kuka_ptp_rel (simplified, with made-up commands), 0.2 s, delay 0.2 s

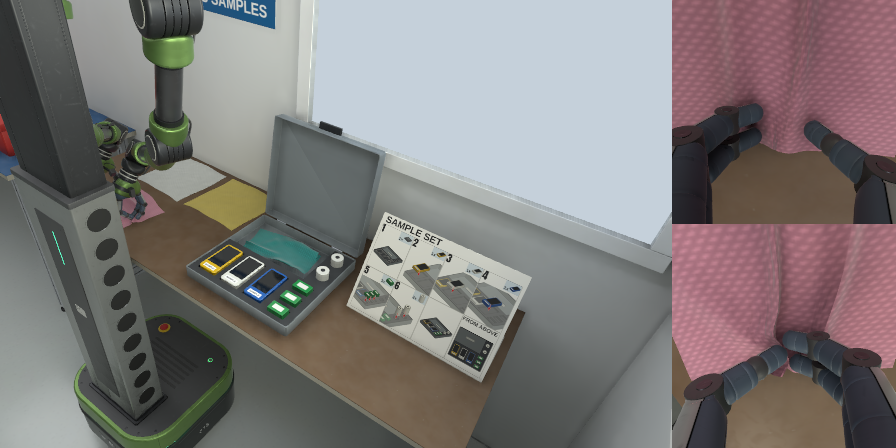R joints -71 11 57 39 -79 67, 145 178 16, 1 0 -100, 99 -14 1, 0, tips 0 -6 141, 12 8 144, -12 11 145. L joints 39 -20 89 -28 -98 -44, 179 366 19, 0 0 -100, -99 14 0, 35, tips 0 26 145, 12 -26 146, -12 -26 146. Torso joints 824. Base. Camera -579 -1056 982, 70 40 -59, 55 -83 9

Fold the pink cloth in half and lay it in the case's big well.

L: PTP_REL {A1 -0.02, A2 0.01, A3 -0.05, A4 0.01, A5 0.03, A6 0.04}
L: GRIP(25.4)
L: SET_thumb({thumb_x 0.0, thumb_y -9.3, thumb_z -2.4})
L: SET_index({index_x 0.0, index_y 6.2, index_z -1.5})
L: SET_middle({middle_x 0.0, middle_y 6.7, middle_z -1.9})
